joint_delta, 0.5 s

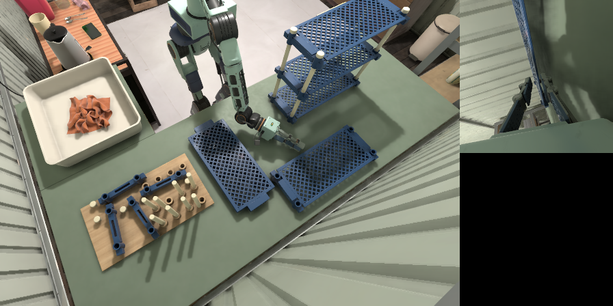R joints 20 83 6 69 -52 -57 108, 814 -41 828, 90 41 -18, -16 -7 -98, 24. Torso joints 383. Base. Camera 976 -564 1738, -32 26 -91, 61 79 1

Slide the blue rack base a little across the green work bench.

R472544509407500545528500
